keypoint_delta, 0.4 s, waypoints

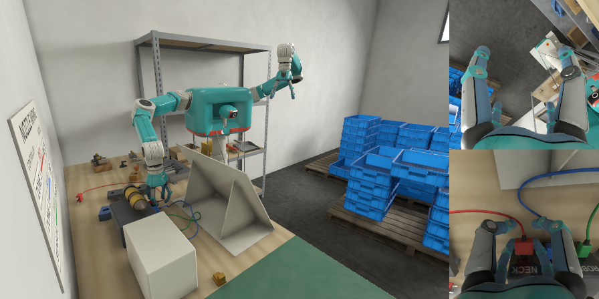R -269 461 774, 2 100 1, -16 1 -99, 39, tips 0 -25 123, 25 0 123, 0 28 124, -28 0 124. L 296 77 1133, 0 100 0, -87 0 -49, 126, tips 0 73 123, 73 0 123, 0 -73 123, -73 0 123. Base. Camera 510, 0 30 95, 100 1 0

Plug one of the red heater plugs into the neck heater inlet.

R497503499475503469480495498t500500500i500500500m500464480r536500479 L500500500
